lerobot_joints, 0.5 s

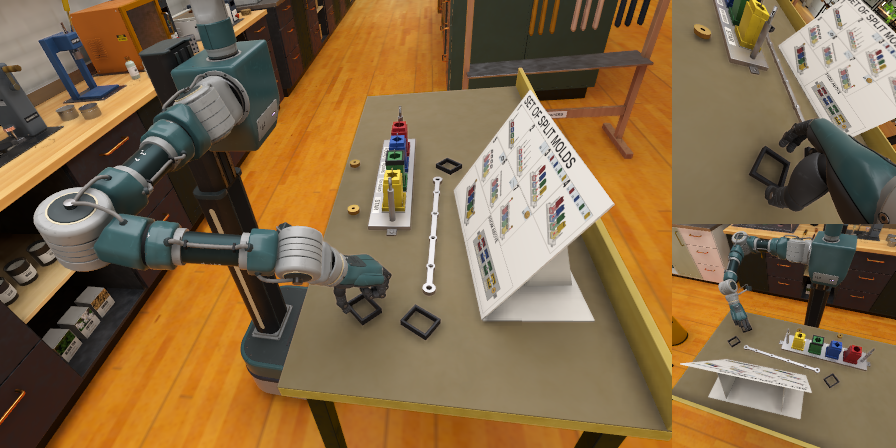R joints 107 98 -124 111 107 -45 -45, 401 -361 889, 0 0 -100, 68 73 0, 58, tips 15 10 124, 23 83 125, 7 83 125, -10 41 66, -21 40 59. Torso joints 691. Base. Camera 551 -836 1481, -27 73 -62, 96 23 -14
{"j1.pos": 106.6, "j2.pos": 97.5, "j3.pos": -123.6, "j4.pos": 111.1, "j5.pos": 107.4, "j6.pos": -45.2, "j7.pos": -45.1, "grip.pos": 60, "thumb_x.pos": 15.2, "thumb_y.pos": 10.2, "thumb_z.pos": 124.3, "index_x.pos": 23.4, "index_y.pos": 83.1, "index_z.pos": 125.4, "middle_x.pos": 6.6, "middle_y.pos": 83.0, "middle_z.pos": 125.2, "ring_x.pos": -9.7, "ring_y.pos": 40.6, "ring_z.pos": 65.8, "little_x.pos": -21.5, "little_y.pos": 39.6, "little_z.pos": 59.3, "t1.pos": 691.3, "forward.pos": 0.0, "left.pos": 0.0, "turn_left.pos": 0.0}

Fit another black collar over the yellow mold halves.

{"j1.pos": 104.5, "j2.pos": 95.8, "j3.pos": -126.1, "j4.pos": 109.6, "j5.pos": 108.6, "j6.pos": -40.7, "j7.pos": -47.4, "grip.pos": 60, "thumb_x.pos": 15.3, "thumb_y.pos": 9.8, "thumb_z.pos": 124.3, "index_x.pos": 23.4, "index_y.pos": 82.6, "index_z.pos": 125.3, "middle_x.pos": 6.5, "middle_y.pos": 83.1, "middle_z.pos": 125.2, "ring_x.pos": -9.8, "ring_y.pos": 40.6, "ring_z.pos": 65.9, "little_x.pos": -21.2, "little_y.pos": 39.5, "little_z.pos": 58.6, "t1.pos": 691.3, "forward.pos": 0.0, "left.pos": 0.0, "turn_left.pos": 0.0}
